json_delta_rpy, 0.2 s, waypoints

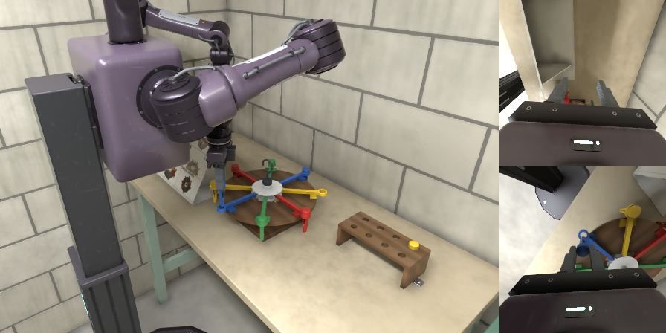R 251 -17 206, 0 0 -100, 66 75 0, 24. L 473 340 271, 0 0 -100, 100 0 0, 56. Base. Camera -182 -817 743, 49 73 -47, 83 -56 -1

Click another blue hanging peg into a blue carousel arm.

{"right": {"position": {"x": -0.8, "y": 4.9, "z": -18.7}, "grip": 0.00}, "left": {"position": {"x": -0.2, "y": 0.3, "z": 0.0}, "rotation": {"roll": 0.0, "pitch": 0.1, "yaw": -0.4}}, "base": {"forward": 0.3, "left": 0.2, "turn_left": 0.0}}
